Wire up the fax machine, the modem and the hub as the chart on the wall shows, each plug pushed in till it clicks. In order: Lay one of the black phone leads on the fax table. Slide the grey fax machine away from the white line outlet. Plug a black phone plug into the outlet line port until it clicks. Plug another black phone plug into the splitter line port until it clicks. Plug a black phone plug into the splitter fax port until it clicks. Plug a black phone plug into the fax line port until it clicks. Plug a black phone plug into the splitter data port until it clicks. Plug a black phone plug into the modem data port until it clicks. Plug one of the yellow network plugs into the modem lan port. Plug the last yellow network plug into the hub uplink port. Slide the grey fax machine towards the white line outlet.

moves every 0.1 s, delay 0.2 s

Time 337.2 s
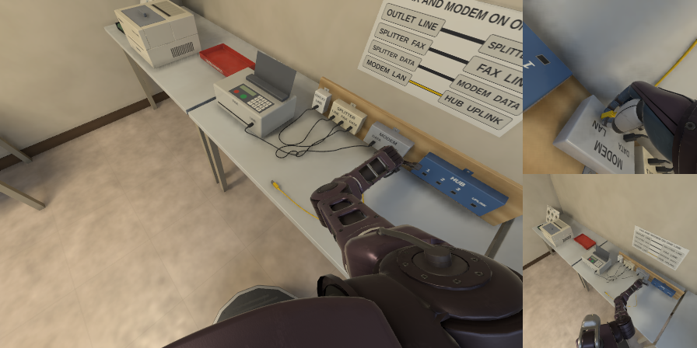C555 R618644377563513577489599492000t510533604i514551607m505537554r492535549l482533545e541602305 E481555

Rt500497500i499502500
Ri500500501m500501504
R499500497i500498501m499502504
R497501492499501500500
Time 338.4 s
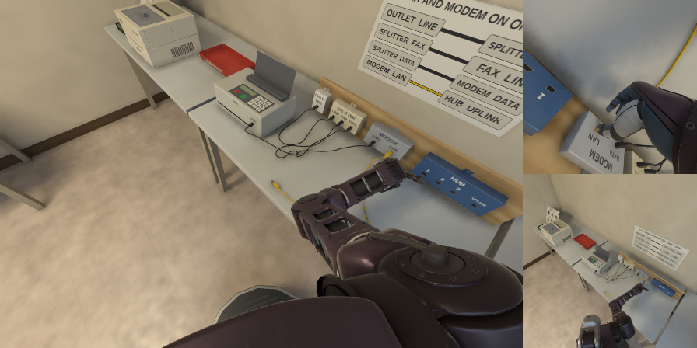C555 R614640361564514576489599491015t513520604i513558605m505537563r492534555l482533550e530606300 E481555

R496452486e501503495
R497459491e501499502
R498469494e500495507
R499477496e498492510
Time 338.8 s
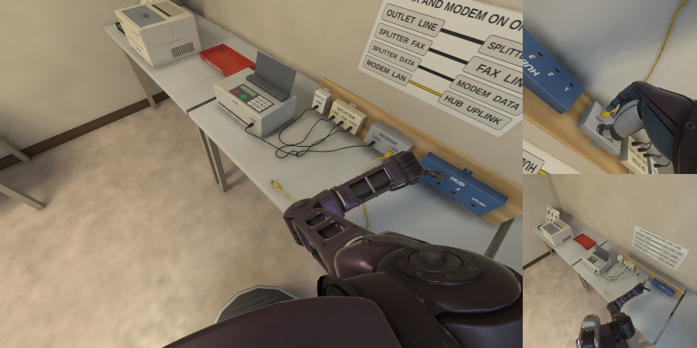C555 R612625355564514576489599491015t513520604i513558605m505536562r492534555l482533550e526608298 E481555

R499486498e498493508
R499493499e499496505
hold
hold
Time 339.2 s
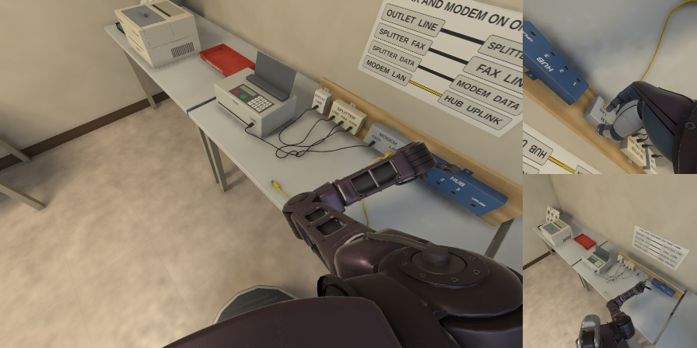C555 R611616353564514576489599491015t513520604i513558605m505536562r492534555l482533550e525606300 E481555

hold
hold
hold
R500499499
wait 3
B500501498
B500509490
B499524476
B499540460
